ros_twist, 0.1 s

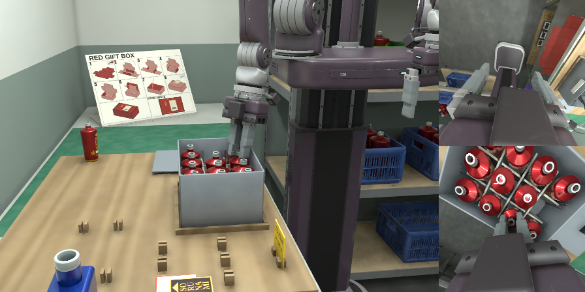R 220 -364 952, 17 -18 -97, -73 -68 0, 22. L 350 12 1072, 0 0 -100, 0 -100 0, 94. Base. Camera 1105 -513 1277, -94 11 -33, 12 99 0

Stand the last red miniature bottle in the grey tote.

right_twist: {linear: {x: 0.007, y: 0.001, z: 0.030}, angular: {x: 0.00, y: 0.00, z: 0.00}}
right_gripper: {position: 0.030}
left_twist: {linear: {x: 0.005, y: 0.004, z: -0.002}, angular: {x: 0.00, y: 0.00, z: 0.00}}
left_gripper: {position: 0.094}
cmd_vel: {linear: {x: 0.000, y: 0.000}, angular: {z: 0.00}}
